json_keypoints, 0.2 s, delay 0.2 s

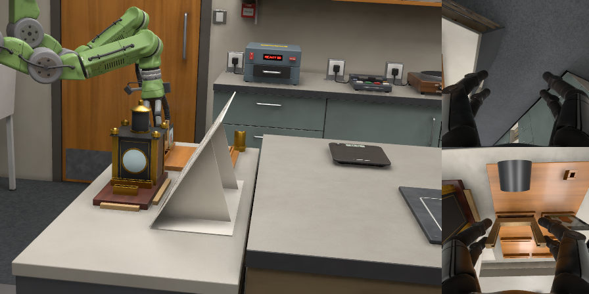R 566 32 120, 17 0 -99, 2 100 0, 77, tips 19 -47 146, 18 47 147, -18 57 146, -18 -57 146. L 439 467 172, 18 8 -98, -38 92 0, 93, tips 18 54 147, 18 -54 146, -18 -54 147, -18 54 147. Base. Camera 905 -1797 543, -8 97 -25, 99 9 6
{"right": {"points": [546.0, 32.4, 238.5, 565.0, -16.4, 120.1, 566.9, 81.0, 120.3], "thumb": [18.6, -46.7, 146.2], "index": [18.4, 46.6, 146.6], "middle": [-18.4, 56.5, 145.7], "ring": [-18.4, -56.7, 145.6]}, "left": {"points": [417.5, 458.2, 289.7, 417.9, 519.5, 172.2, 460.9, 415.3, 172.0], "thumb": [17.9, 54.3, 146.8], "index": [18.4, -54.5, 146.3], "middle": [-18.4, -54.5, 146.6], "ring": [-18.4, 54.5, 146.8]}, "base": [0.0, 0.0, 0.000]}

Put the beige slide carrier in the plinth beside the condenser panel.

{"right": {"points": [575.6, -14.7, 302.7, 599.5, -61.3, 184.2, 587.6, 35.7, 183.9], "thumb": [18.6, -46.9, 146.0], "index": [18.4, 46.6, 146.1], "middle": [-18.4, 7.6, 138.7], "ring": [-18.4, -7.7, 138.7]}, "left": {"points": [417.5, 458.2, 289.7, 417.9, 519.7, 172.2, 461.0, 415.1, 172.0], "thumb": [18.0, 54.4, 146.8], "index": [18.4, -54.8, 146.3], "middle": [-18.4, -54.8, 146.6], "ring": [-18.4, 54.8, 146.8]}, "base": [0.1, -0.2, 0.000]}
